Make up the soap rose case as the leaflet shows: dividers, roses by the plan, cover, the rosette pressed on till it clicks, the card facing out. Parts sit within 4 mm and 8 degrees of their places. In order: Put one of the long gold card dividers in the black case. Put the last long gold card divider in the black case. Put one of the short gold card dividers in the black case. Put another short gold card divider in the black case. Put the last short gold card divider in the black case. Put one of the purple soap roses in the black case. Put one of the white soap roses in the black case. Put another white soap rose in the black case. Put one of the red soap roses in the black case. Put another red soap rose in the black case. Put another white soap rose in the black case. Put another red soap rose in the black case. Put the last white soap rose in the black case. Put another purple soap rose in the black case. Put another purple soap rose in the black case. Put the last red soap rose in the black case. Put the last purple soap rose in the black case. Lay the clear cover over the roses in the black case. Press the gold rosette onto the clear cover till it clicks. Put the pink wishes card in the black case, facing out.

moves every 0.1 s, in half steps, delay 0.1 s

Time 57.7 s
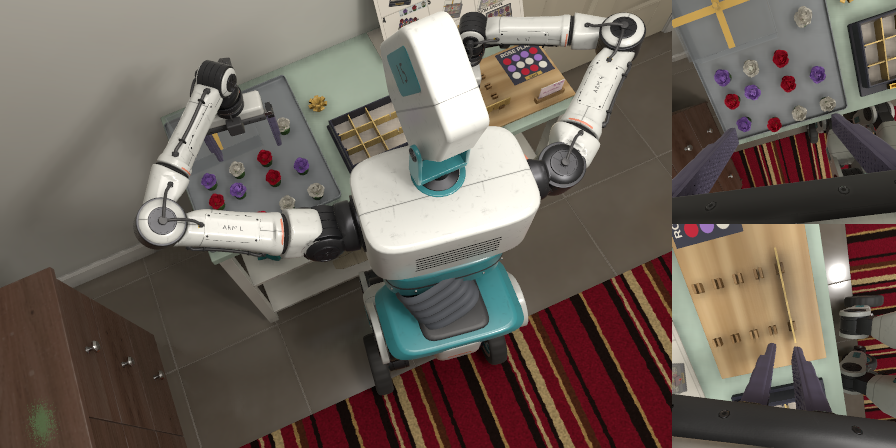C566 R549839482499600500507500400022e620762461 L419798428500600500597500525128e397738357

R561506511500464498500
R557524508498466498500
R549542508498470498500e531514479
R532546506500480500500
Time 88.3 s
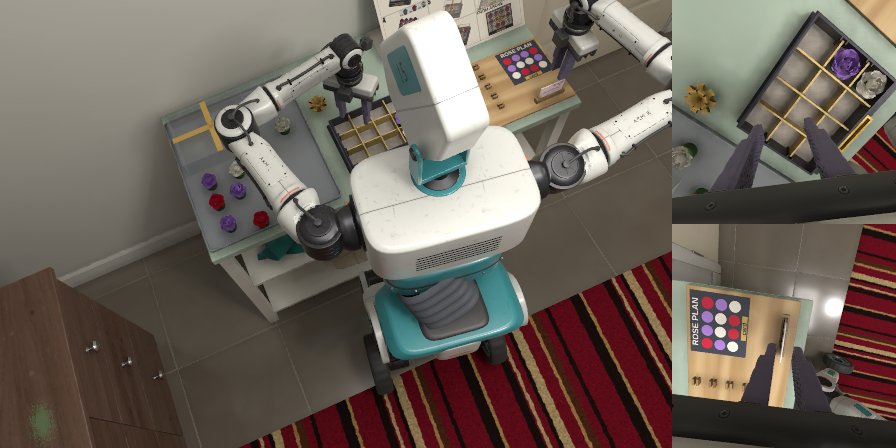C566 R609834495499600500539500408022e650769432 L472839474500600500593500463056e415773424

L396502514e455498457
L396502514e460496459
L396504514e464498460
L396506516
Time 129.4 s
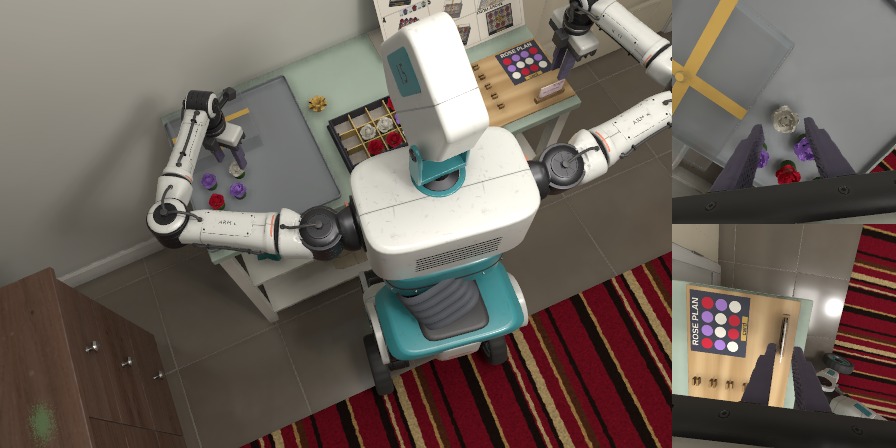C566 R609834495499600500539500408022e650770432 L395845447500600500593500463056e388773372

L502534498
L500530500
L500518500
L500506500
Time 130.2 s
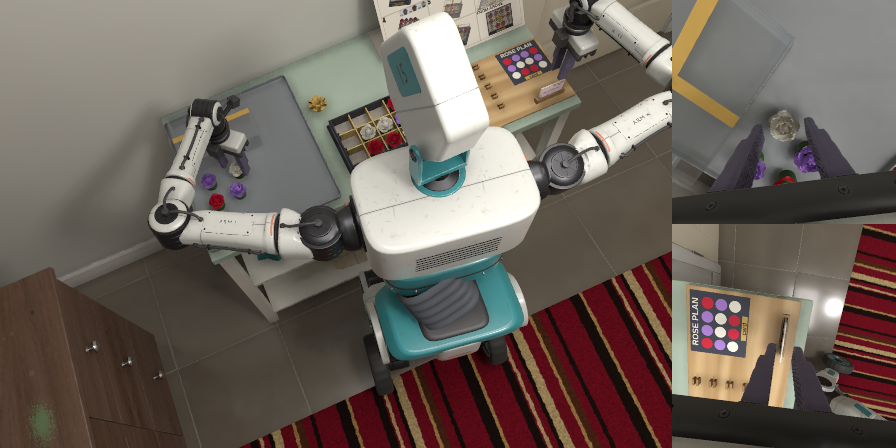C566 R609834495499600500539500408022e650770432 L395853446500600500593500463056e388775372

hold
hold
hold
L500482500
L502460500498500500500
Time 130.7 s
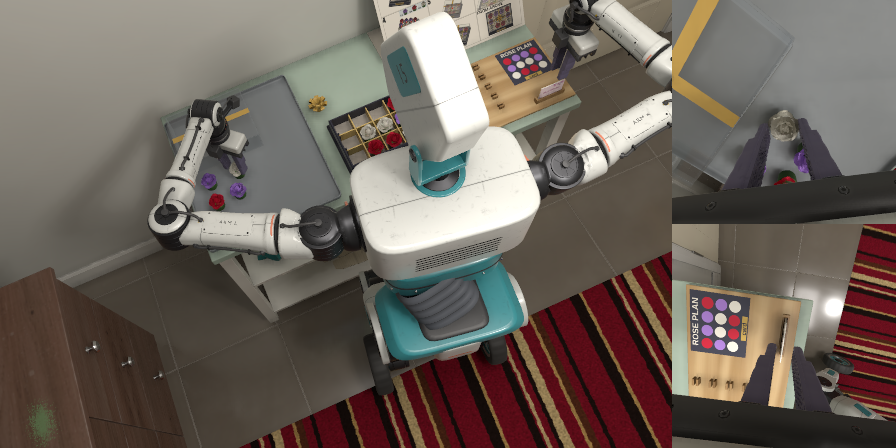C566 R609834495500600500539500408022e650770432 L395853446500600500593501463040e388775372

L514434502e502480502
L530420503e501476506
L556426504e502478514
L580442505
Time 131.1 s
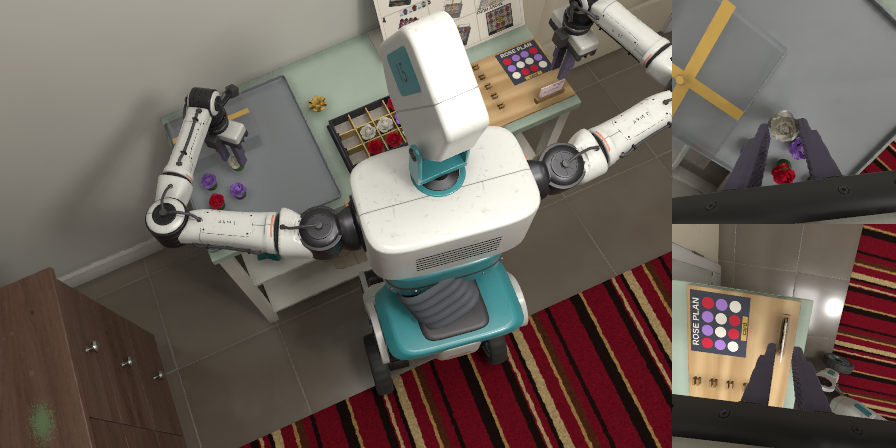C566 R609834495500600500539500408022e650770432 L398840447499600500593501463040e388772372

L594458507
L602472507
L606482508
L606488508
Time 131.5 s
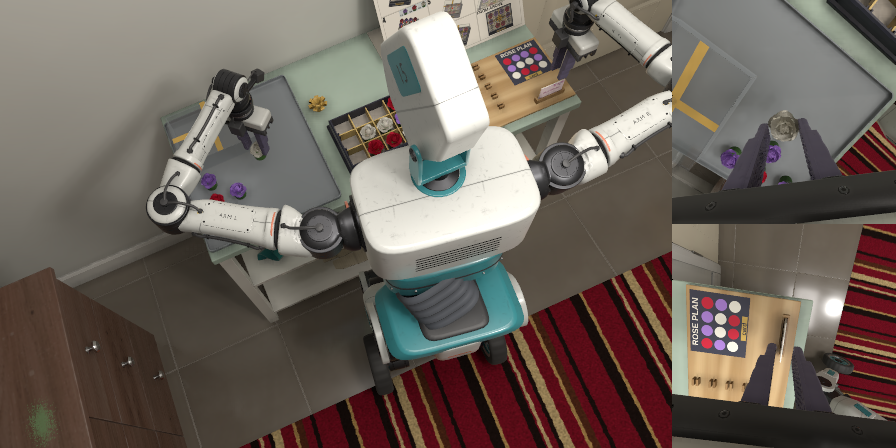C566 R609834495500600500539500408022e650770432 L421830448499600500593501463040e390768382

L606496508e518484558
L606500508e523480563
L608502508
L606502508
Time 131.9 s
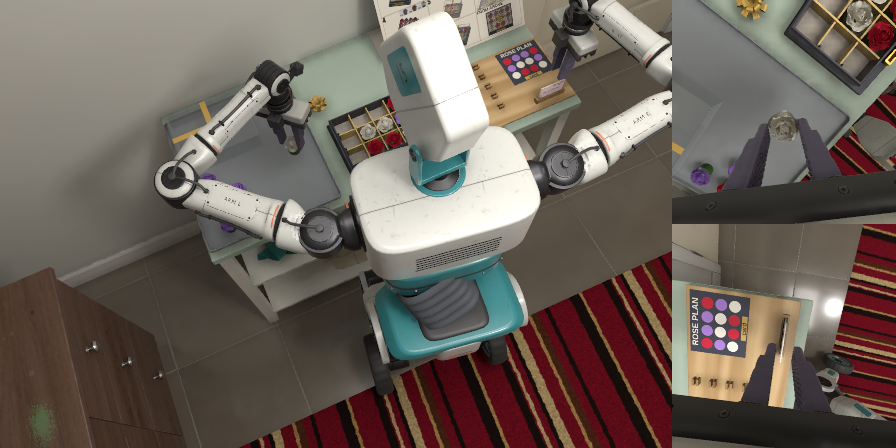C566 R609834495500600500539500408022e650770432 L441829450499600500593501463040e393765392

L606506508
L606510508
L600518507
L588522506e548498560
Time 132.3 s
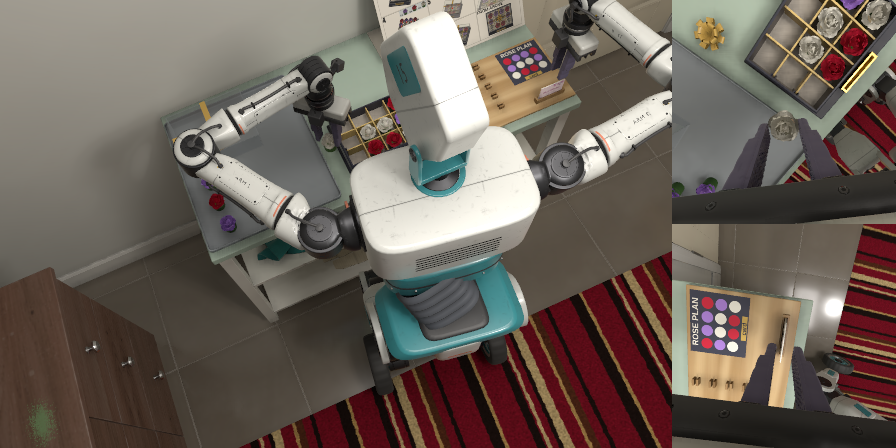C566 R609834495500600500539500408022e650770432 L464830451499600500593501463040e403764409

L560526505
L530526503
L512516501
hold
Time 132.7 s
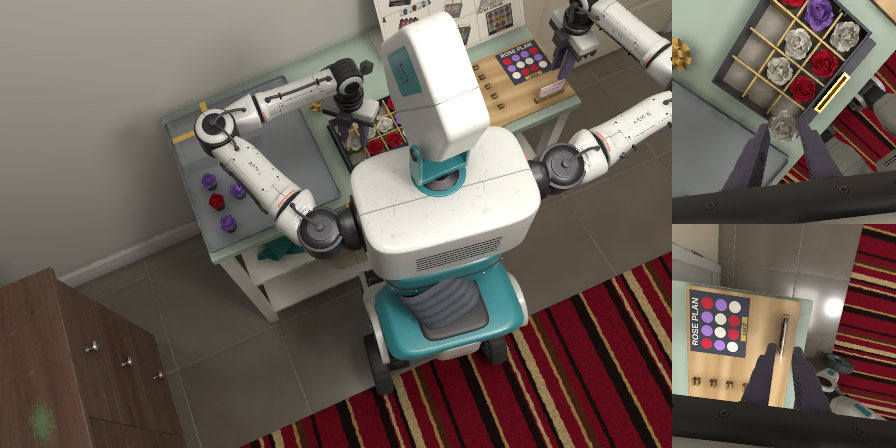C566 R609834495500600500539500408022e650770432 L478835452499600500593500463040e411764419

L500500500
hold
L498502500
L500514500
L500528500
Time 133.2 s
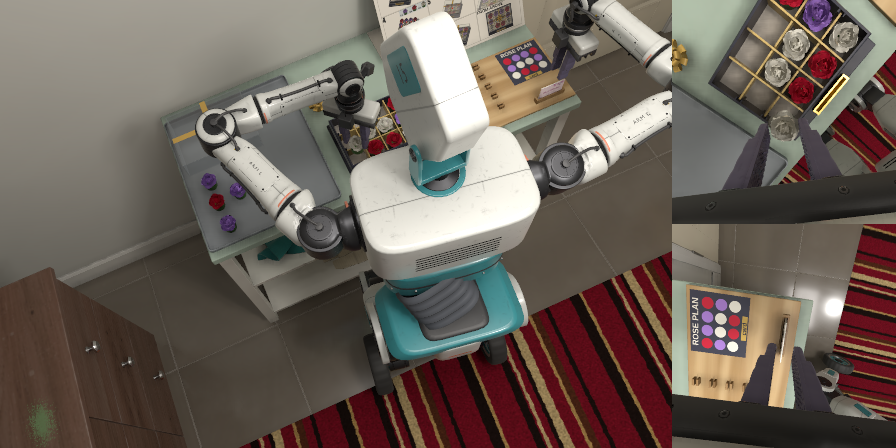C566 R609834495499600500539500408022e650770432 L478836452500600500593500463040e411766419

L500538500
L500544500
L500544500
L500542500
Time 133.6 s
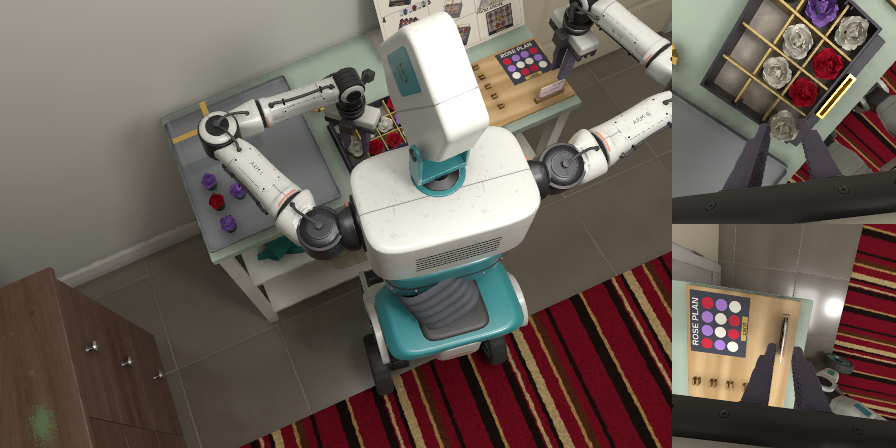C566 R609834495499600500539500408022e650770432 L478845452500600499593500463040e411770420

L500530500
L500518500
hold
hold
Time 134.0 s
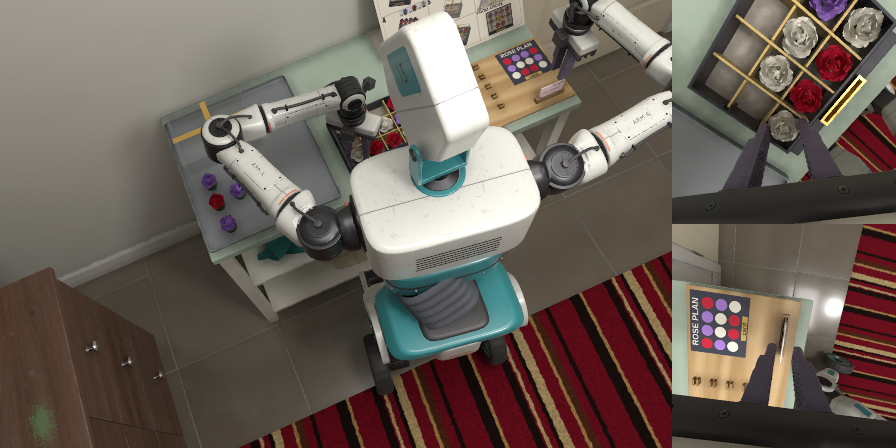C566 R609834495499600500539500408022e650770432 L478851452500600500593500463040e411773420

hold
L500500500500500498514
L500500500500500498506
L500500500500500500500
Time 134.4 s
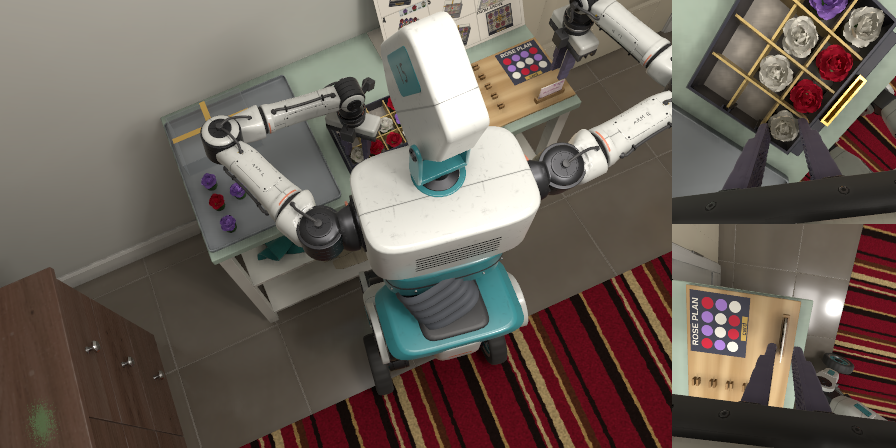C566 R609834495499600500539500408022e650770432 L478851452501600500593499463040e411773420

hold
hold
hold
L500490500
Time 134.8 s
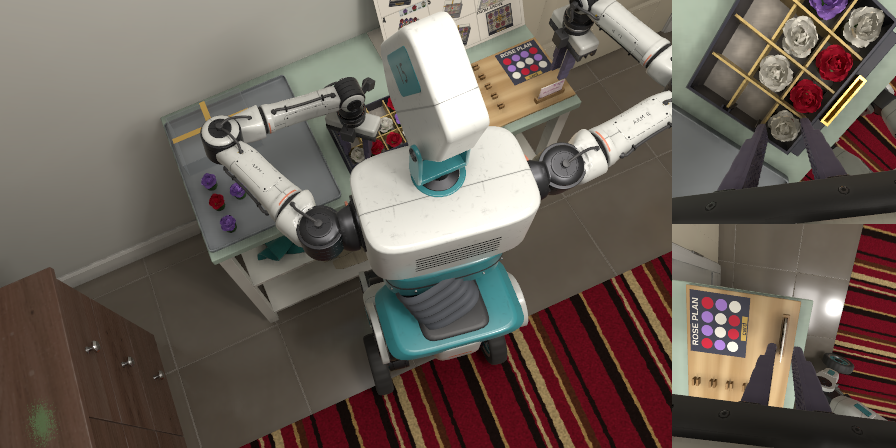C566 R609834495499600500539500408022e650770432 L478851452500600500593500463046e411773420

L500470500
L480454496e484472482
L447450488e463466456
L420460479500500500510
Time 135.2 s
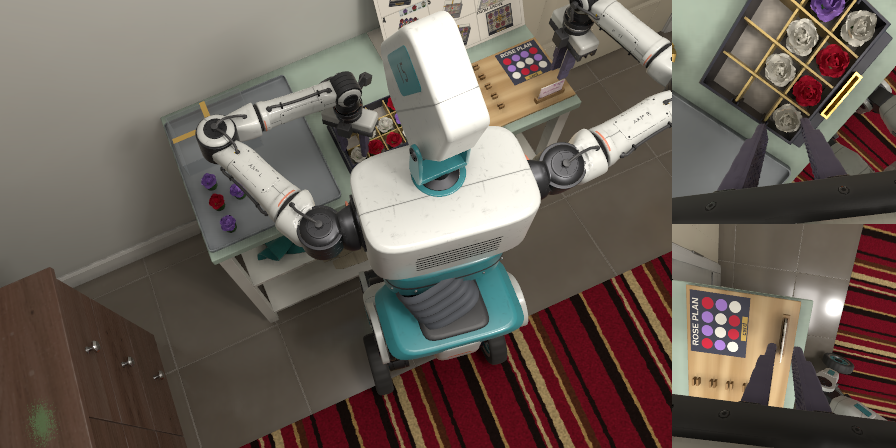C566 R609834495499600500539500408022e650770432 L473842451500600500593500463046e407768415

L402478473
L394492472
L393500470
L393500470
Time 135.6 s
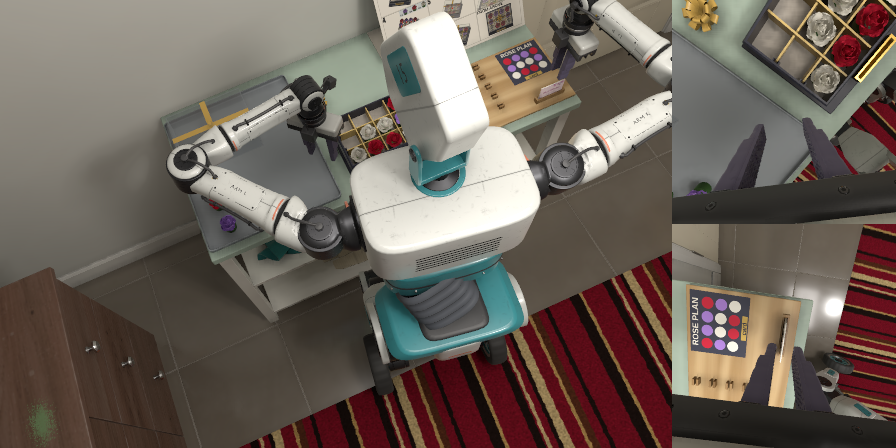C566 R609834495499600500539500408022e650770432 L454839446501600500593499463056e397768400

L392500472
L392502472
L392504472
L392506472
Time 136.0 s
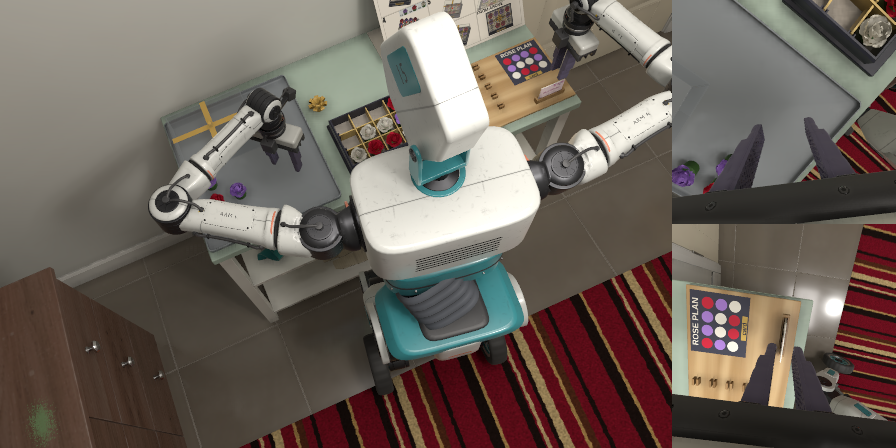C566 R609834495499600500539500408022e650770432 L427840439501600500593499463056e388772374

L394506472
L396510472
L400516475
L418520479
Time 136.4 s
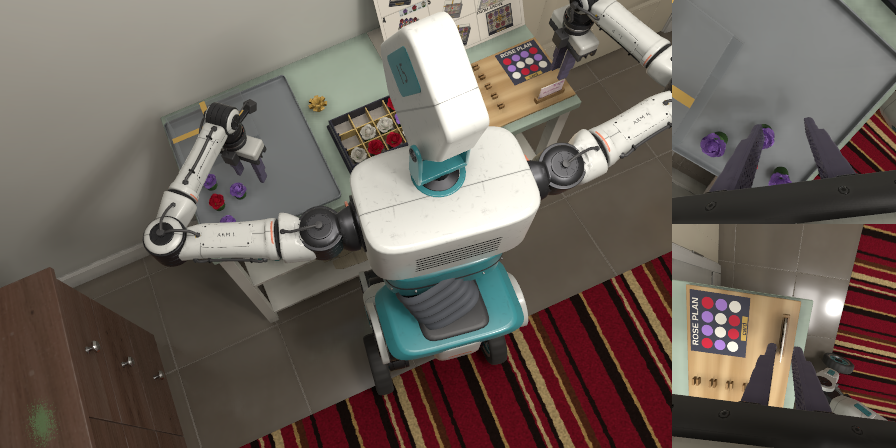C566 R609834495499600500539500408022e650770432 L404842433501600500593499463056e388774360

L447522486
L475518493
hold
hold
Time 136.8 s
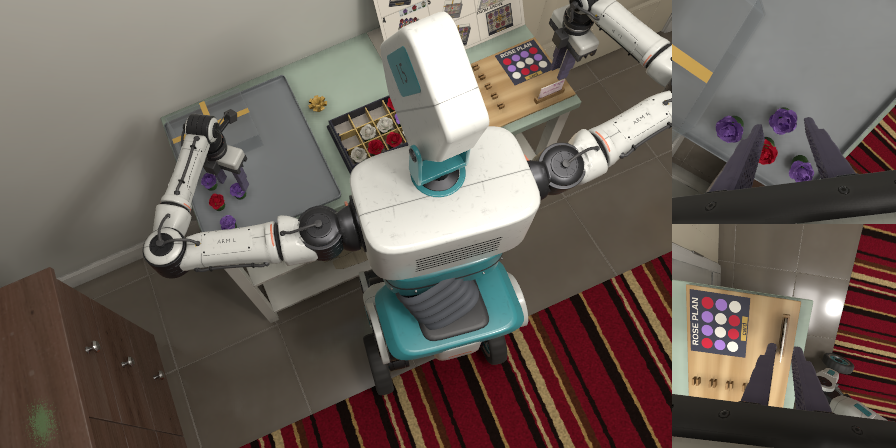C566 R609834495499600500539500408022e650770432 L397846431501600500593499463056e388774356

L500500500
hold
L500508500
L500522498
L500532498
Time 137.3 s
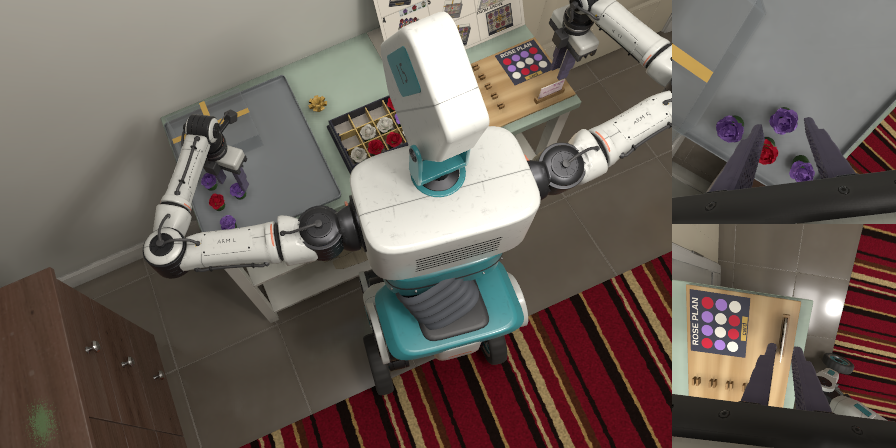C566 R609834495499600500539500408022e650770432 L397846431500600500593500463056e388775356

L500534500
L500524502
L500512500
hold
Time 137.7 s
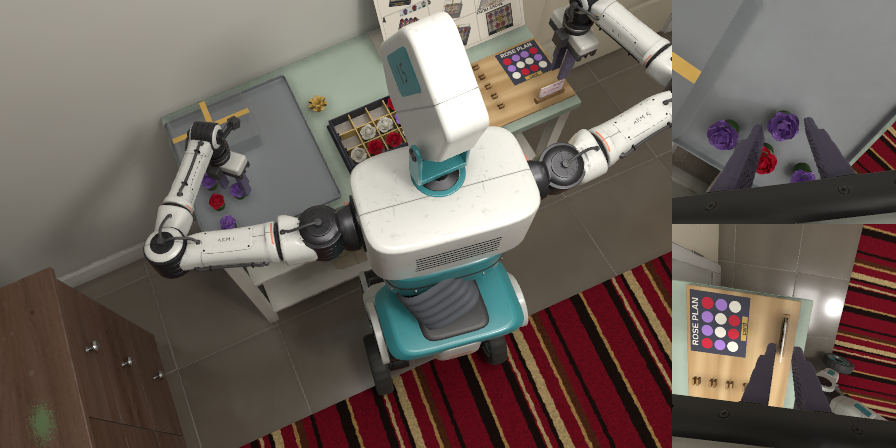C566 R609834495500600500539500408022e650770432 L397853431500600500593500463056e388775357

hold
L500498500500500500480
hold
L500500500
hold
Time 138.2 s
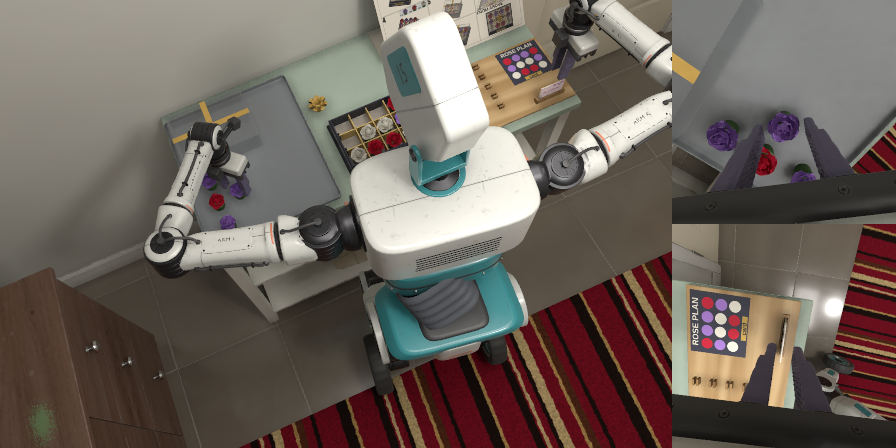C566 R609834495499600500539500408022e650770432 L397853431500600500593500463046e388775357

hold
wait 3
L500482500
L500462500
L509442507
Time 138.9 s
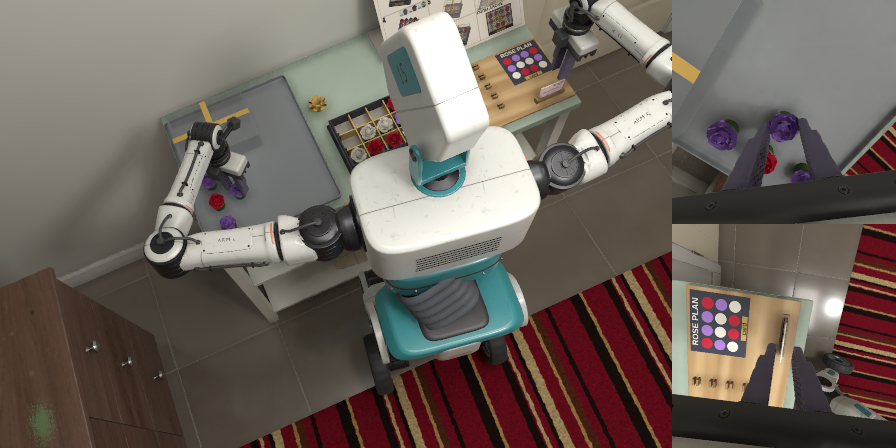C566 R609834495500600500539500408022e650770432 L397852431500600500593500463040e388775357

L524434515e500486516
Re498494500 L549436530e498480538
L572446542e498480556
L585462550e501482577
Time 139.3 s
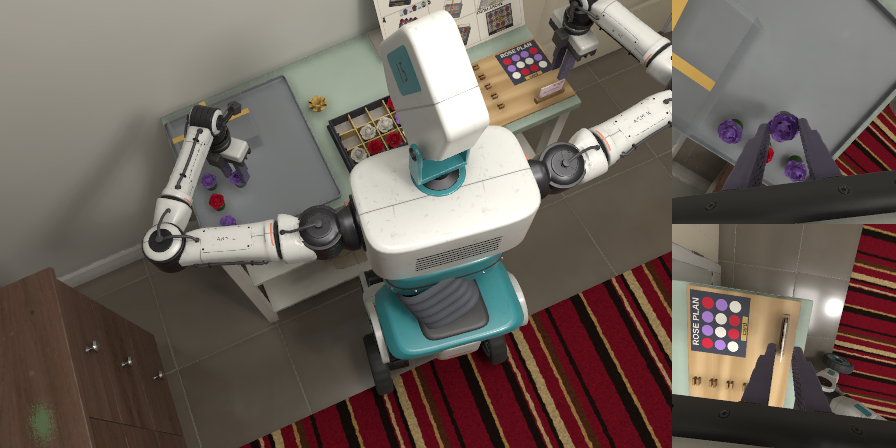C566 R609834495500600500539500408022e650769432 L403838434500600500593500463040e388772360

L590474554e505480581
L592482555
L592488555
L594494555
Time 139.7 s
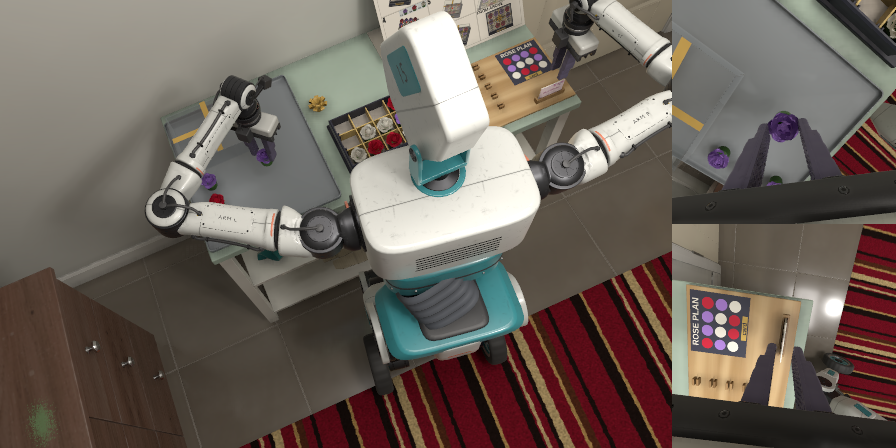C566 R609834495500600500539500408022e650769432 L422832445499600500593500463040e389768378

L594496555
L592498555e538484589
L592500557e545482586
L594500557
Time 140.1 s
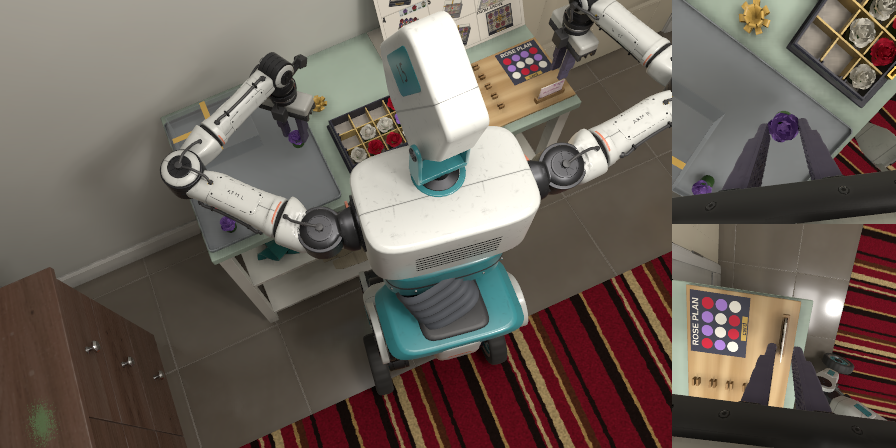C566 R609834495500600500539500408022e650769432 L445831459500600499593500463040e399764403

L594502555
L592502555
L592502557
L594504557
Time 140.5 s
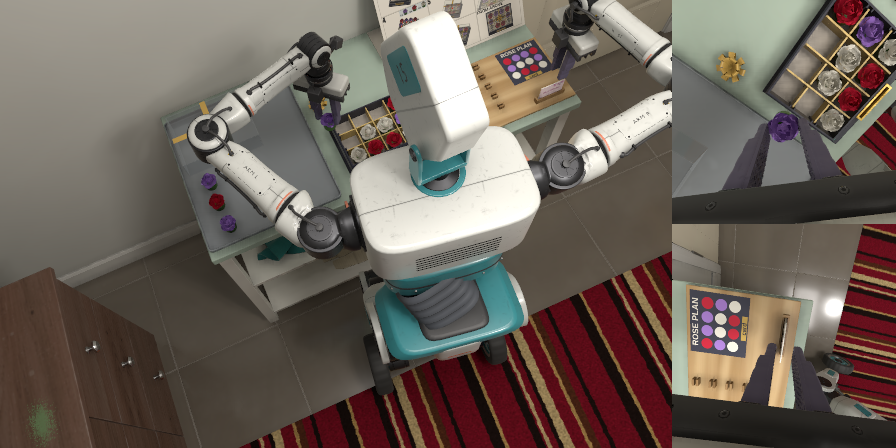C566 R609834495500600500539500408022e650769432 L463831469500600499593500463040e409764417

L592508555e581500564
L587512552e581498553
L579514549
L556518535
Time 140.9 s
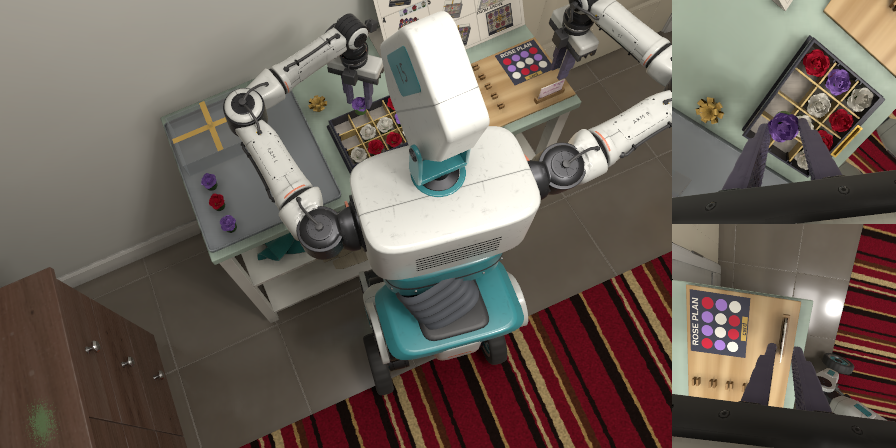C566 R609834495500600500539500408022e650770432 L485833482500600499593500463040e432764434

L532520520
L513514510
L504504504502500500500
hold
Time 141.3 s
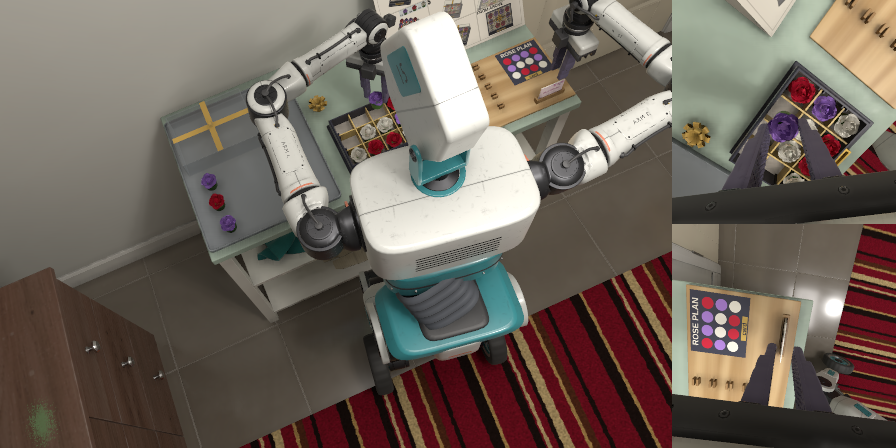C566 R609834495500600500539500408022e650770432 L492836486500600500593500463040e436766436

hold
L498514500
L498528500500502500500
L498540500
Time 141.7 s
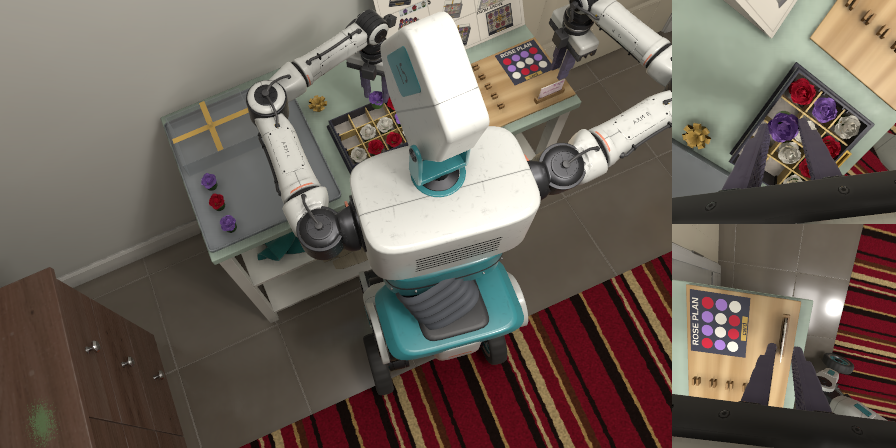C566 R609834495499600500539500408022e650770432 L492837486500600500593500463040e436767436

L500544500
L500544500
L500540500
L500530500
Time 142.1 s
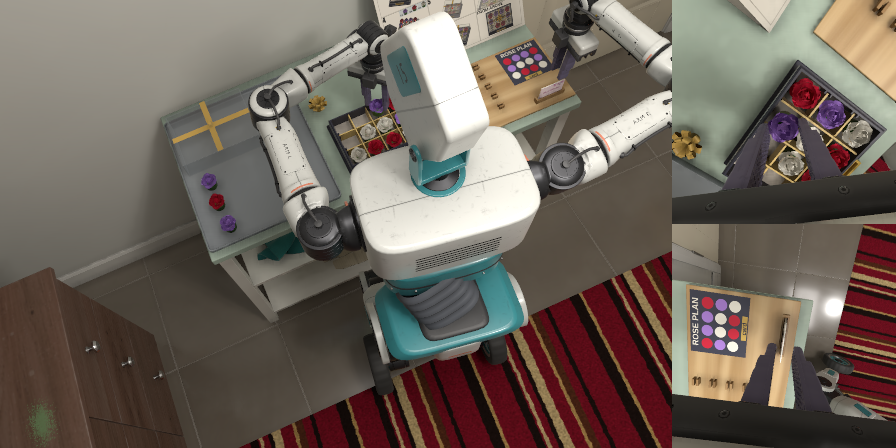C566 R609834495499600500539500408022e650770432 L492846486500600500593500462040e436772436

L500518500
hold
L500502500
hold
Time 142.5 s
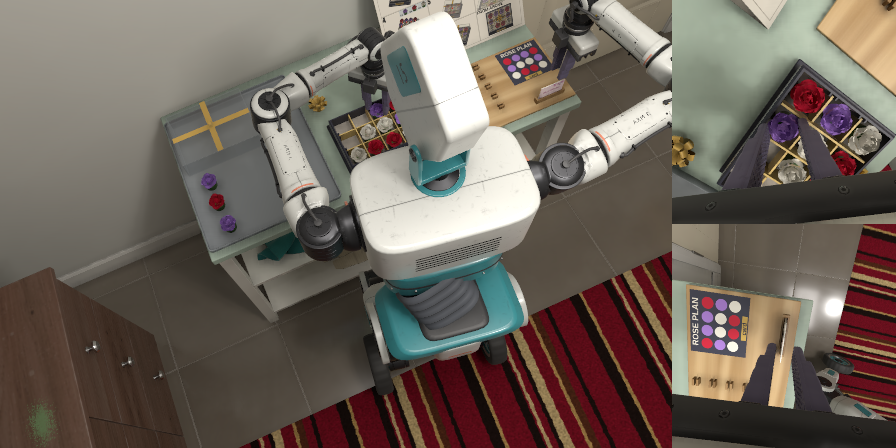C566 R609834495499600500539500408022e650770432 L492851486500600500593500462040e436774436

hold
L500500500500500500514
L500500500500500500506
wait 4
Re500498500 L500490500e502488500
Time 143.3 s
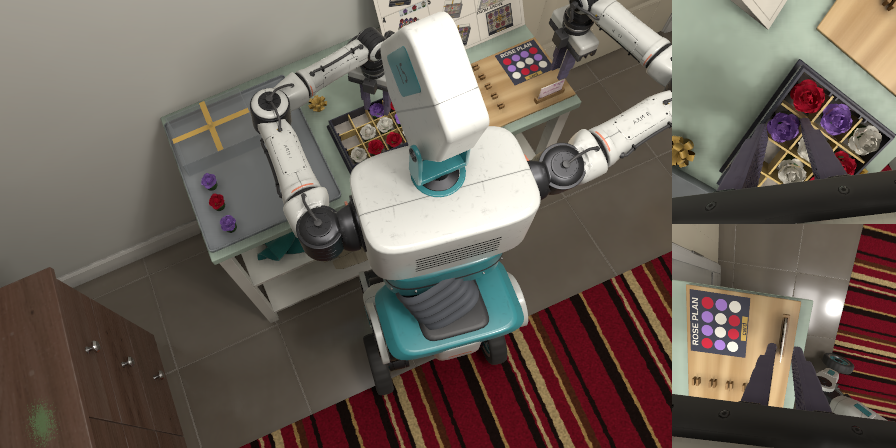C566 R609834495499600500539500408022e650770432 L492851486500600500593500462046e436774436

L500472500e500480500
L489452491e485470492
L467440472
L441448453498500500510
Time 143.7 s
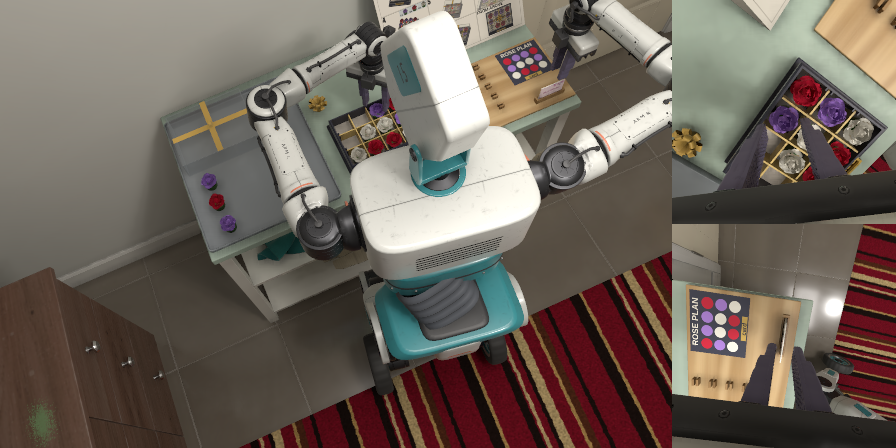C566 R609834495499600500539500408022e650769432 L490844485500600501593500462046e435770436

L424468441498500500500
L417488434
L415496432
L415500430e422496427
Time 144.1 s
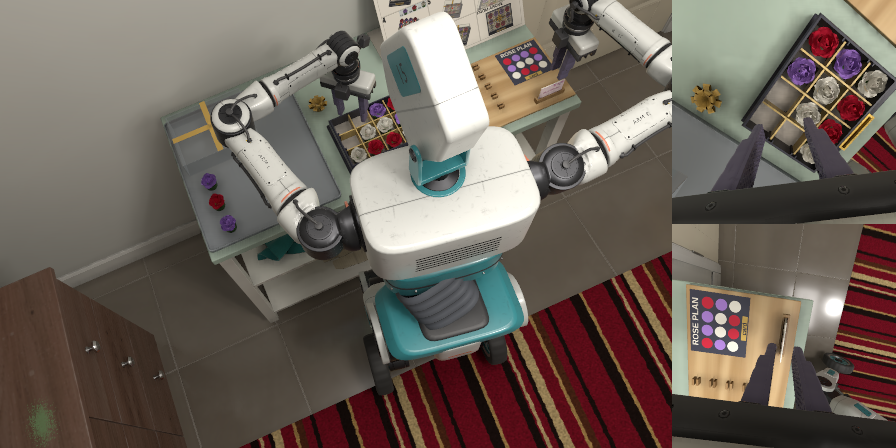C566 R609834495499600500539500408022e650769432 L474837472500600501593500462056e418766425

L413500430e427494419
L413500430
L413502430
L413502432
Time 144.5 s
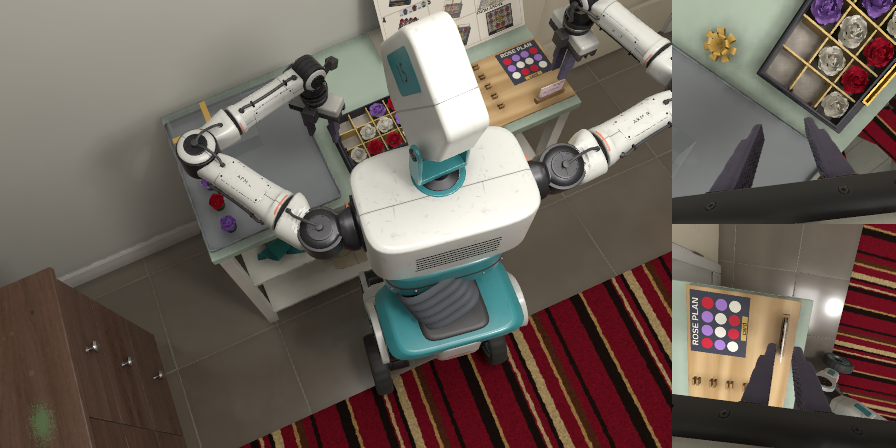C566 R609834495499600500539500408022e650769432 L455837457500600501593500462056e401766408

L413500432
L413500432
L415500432
L415502430
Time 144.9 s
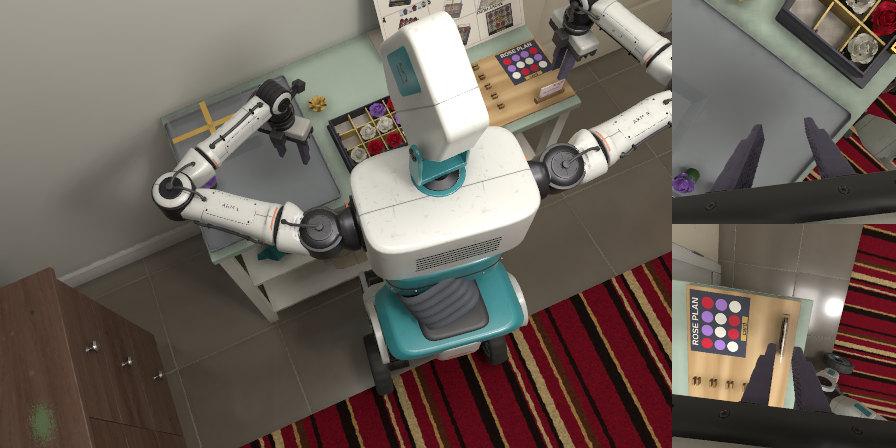C566 R609834495499600500539500408022e650769432 L436837442500600501593500462056e391769385

L415502430
L415502432
L415504432
L415506432
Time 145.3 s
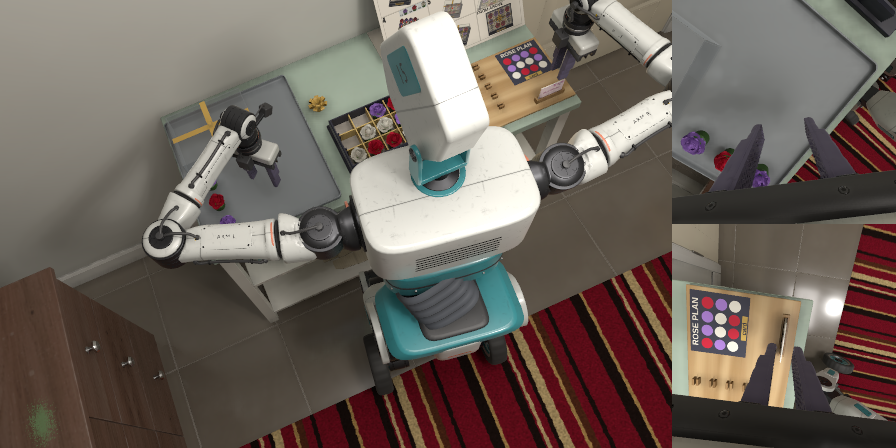C566 R609834495499600500539500408022e650769432 L415838425500600500593500462056e388773355

L415508432
L419514434e526516416
L422522439e526520428
L439526453
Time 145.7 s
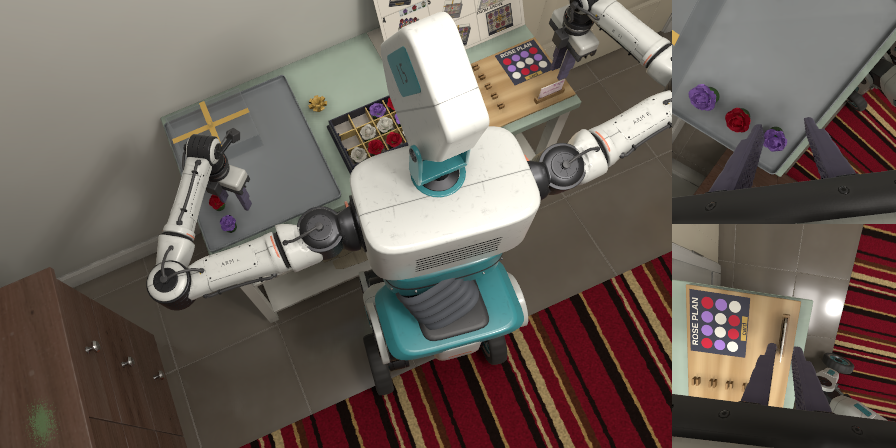C566 R609834495499600500539500408022e650769432 L399840413500600500593500462056e392776340

L463528470
L481522486
L492510495
hold
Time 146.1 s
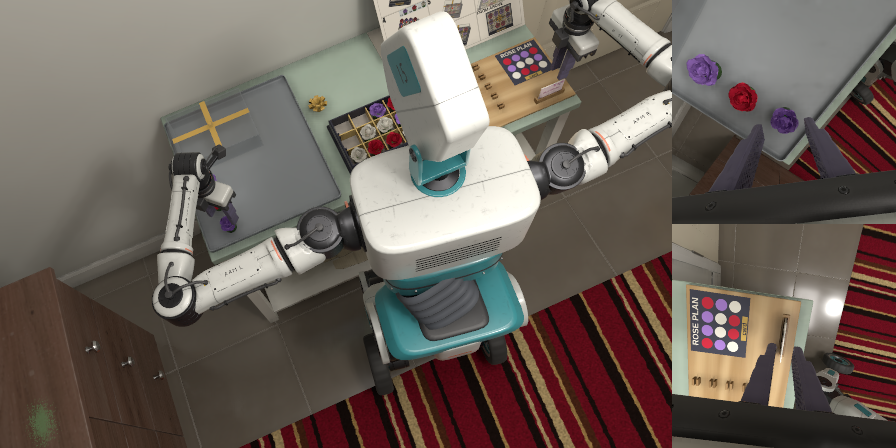C566 R609834495499600500539500408022e650769432 L392845407500600500593500462056e395778332

hold
hold
L502514500
L502530498
L500536498
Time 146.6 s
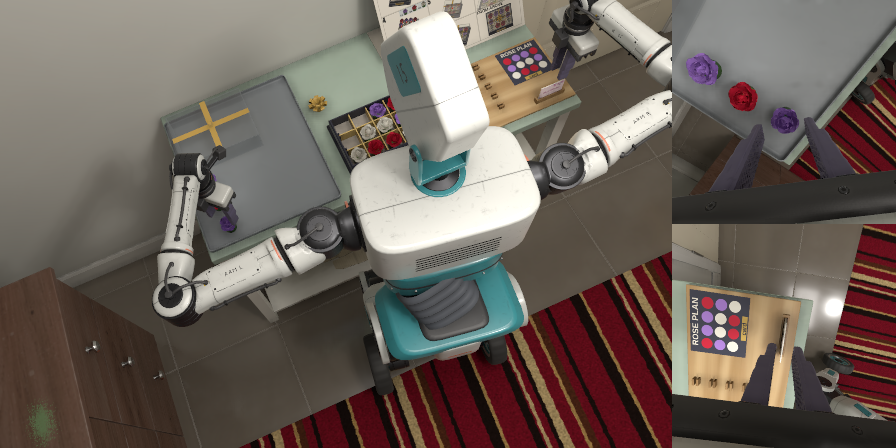C566 R609834495499600500539500408022e650769432 L392847407500600500593500462056e395778332

L500530500
L500518500
hold
hold
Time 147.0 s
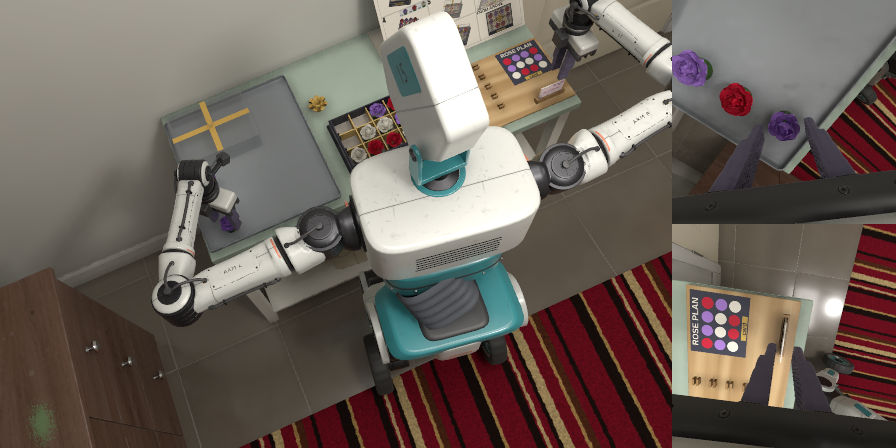C566 R609834495500600500539500408022e650769432 L392853407500600500593500462056e395777332

L500500500502500500480
hold
L500500498500500500500
hold
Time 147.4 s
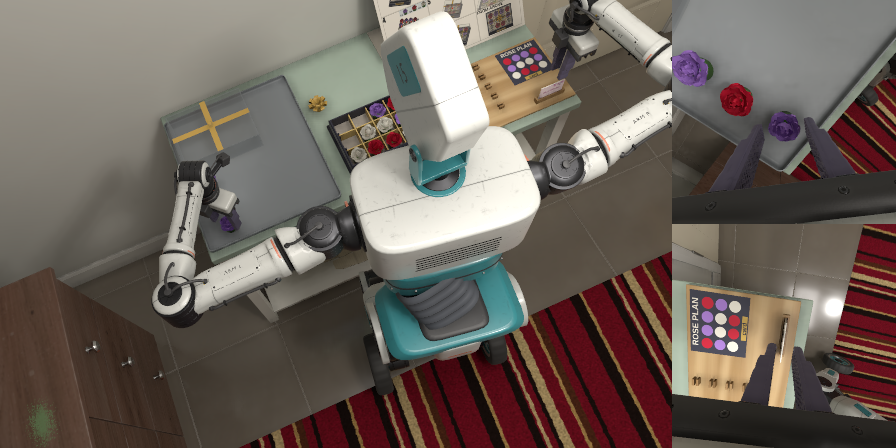C566 R609834495499600500539500408022e650769432 L392853407500600501593500462056e395777332

hold
hold
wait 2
L500482500
L502460502
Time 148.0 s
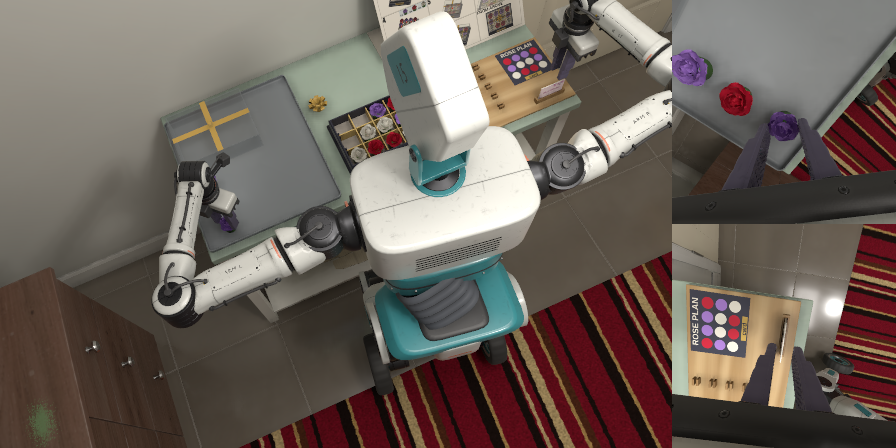C566 R609834495500600500539500408022e650769432 L392853406500600500593500462040e395777331

L511438511
L522424521
L542430537
L561444551
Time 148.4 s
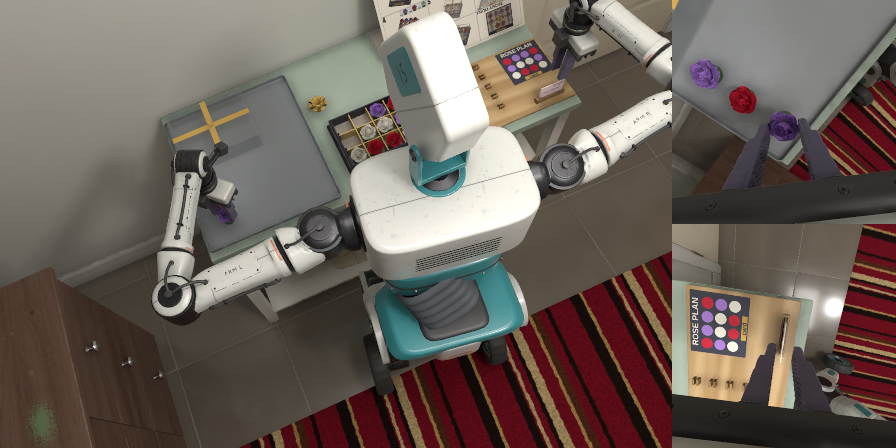C566 R609834495500600500539500408022e650769432 L394840409500600501593501463040e394777333

L572460560
L575472565
L577480567
L577486567500500498500e491476596
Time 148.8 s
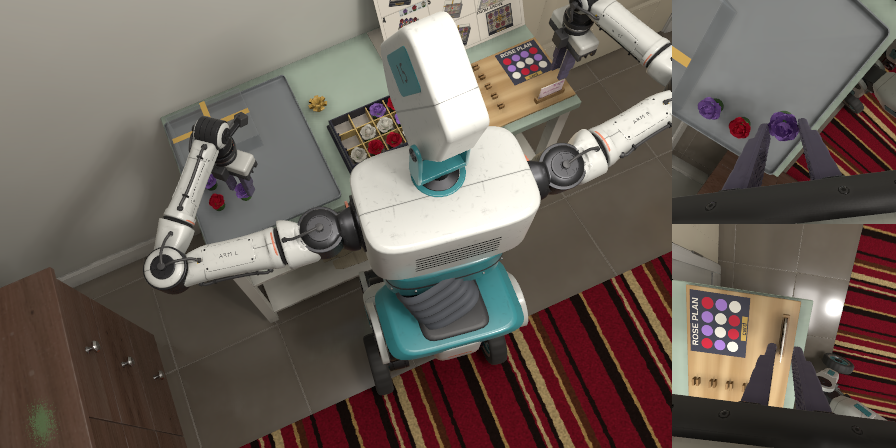C566 R609834495500600500539500408022e650769432 L409831421499600500593501462040e389774350

L579492567e497470598
L579494569e505472601
L579498567e511482600
L579500567e519486601
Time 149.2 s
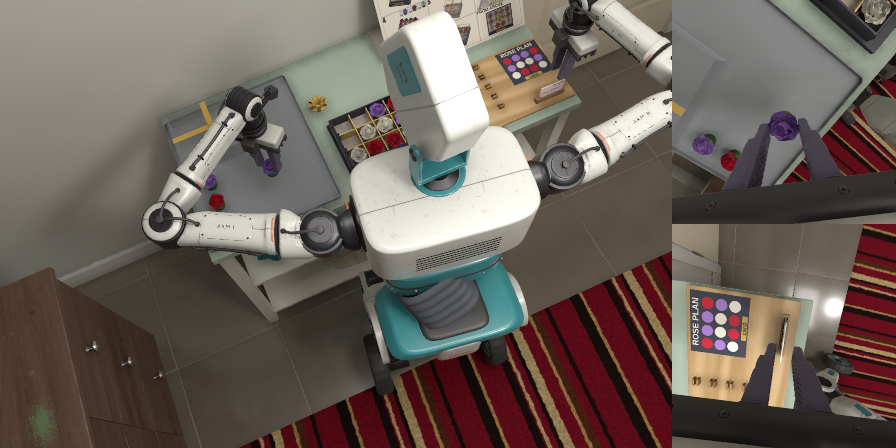C566 R609834495500600500539500408022e650769432 L426828436499600499593500463040e388768372

L579500567e527486600
L579500567e535482597
L577502567
L577502567
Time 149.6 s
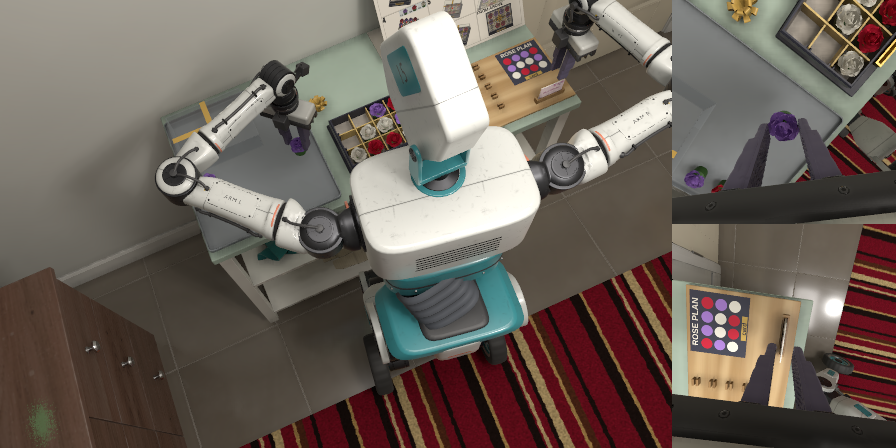C566 R609834495500600500539500408022e650769432 L444829450500600499593500463040e394764394

L579504567
L579504569
L579506569
L577510567e569500570
